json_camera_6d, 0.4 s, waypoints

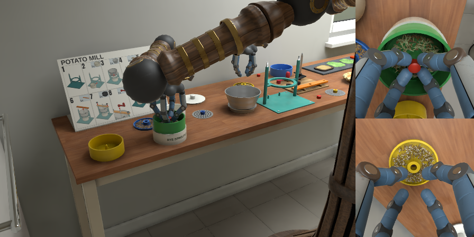R 357 -251 1815, 4 91 42, -73 31 -61, 39, tips 0 -29 179, 29 0 179, 0 29 179, -29 0 179. L -35 -5 1321, 5 90 42, 97 7 -25, 20, tips 0 19 178, 20 0 177, 0 -20 177, -19 0 178. Base. Camera 642, -4 -91 -42
{"right": {"position": [0.357, -0.251, 1.815], "rotation": [0.685, 0.279, -0.673, -0.728, 0.314, -0.610], "gripper": 0.039, "thumb": [0.000, -0.029, 0.179], "index": [0.029, 0.000, 0.179], "middle": [0.000, 0.029, 0.179], "ring": [-0.029, 0.000, 0.179]}, "left": {"position": [-0.035, -0.005, 1.321], "rotation": [0.251, -0.420, 0.872, 0.967, 0.067, -0.246], "gripper": 0.020, "thumb": [0.000, 0.019, 0.178], "index": [0.020, 0.000, 0.177], "middle": [0.000, -0.020, 0.177], "ring": [-0.019, 0.000, 0.178]}, "base": [0.000, 0.000, 0.000]}

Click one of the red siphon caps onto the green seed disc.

{"right": {"position": [0.357, -0.251, 1.815], "rotation": [0.685, 0.279, -0.673, -0.727, 0.315, -0.610], "gripper": 0.039, "thumb": [0.000, -0.029, 0.179], "index": [0.030, 0.000, 0.178], "middle": [0.000, 0.029, 0.179], "ring": [-0.029, 0.000, 0.179]}, "left": {"position": [-0.035, -0.017, 1.315], "rotation": [0.251, -0.420, 0.872, 0.967, 0.068, -0.246], "gripper": 0.002, "thumb": [0.000, 0.015, 0.178], "index": [0.019, 0.001, 0.178], "middle": [-0.001, -0.017, 0.178], "ring": [-0.019, 0.000, 0.179]}, "base": [0.000, 0.000, 0.000]}
